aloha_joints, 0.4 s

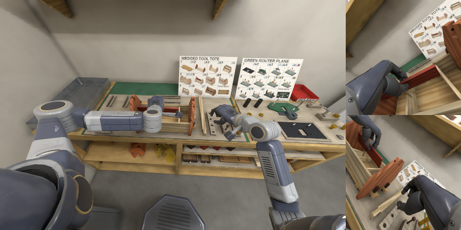R joints 61 32 -65 112 48 -60 -15, 523 -141 158, 38 22 -90, 74 51 44, 11, tips 15 29 124, 15 66 125, 7 43 74, -10 40 66, -21 39 59. L joints 40 79 -103 113 10 -83 96, 548 146 163, 45 8 -89, -87 -18 -45, 3, tips 14 -37 124, 24 -53 126, 6 -56 125, -10 -43 56, -22 -41 51. Torso joints 622. Base. Head 9 49. Camera 112 11 621, 65 10 -75, 15 -99 0
[0.702, 1.384, -1.801, 1.973, 0.178, -1.457, 1.676, 0.03, 0.014, -0.037, 0.124, 0.024, -0.053, 0.126, 0.006, -0.056, 0.125, -0.010, -0.043, 0.056, -0.022, -0.041, 0.051, 1.059, 0.558, -1.127, 1.953, 0.831, -1.050, -0.255, 0.12, 0.015, 0.029, 0.124, 0.015, 0.066, 0.125, 0.007, 0.043, 0.074, -0.010, 0.040, 0.066, -0.021, 0.039, 0.059, 0.622, 0.000, 0.000, 0.000, 0.151, 0.850]

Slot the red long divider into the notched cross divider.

[0.699, 1.373, -1.812, 1.966, 0.164, -1.456, 1.679, 0.00, 0.018, -0.054, 0.118, 0.021, -0.041, 0.120, 0.005, -0.049, 0.122, -0.011, -0.043, 0.055, -0.021, -0.041, 0.051, 1.059, 0.558, -1.127, 1.954, 0.831, -1.049, -0.256, 0.12, 0.015, 0.028, 0.124, 0.014, 0.066, 0.125, 0.007, 0.043, 0.074, -0.010, 0.040, 0.066, -0.021, 0.039, 0.059, 0.622, 0.000, 0.000, 0.000, 0.152, 0.850]
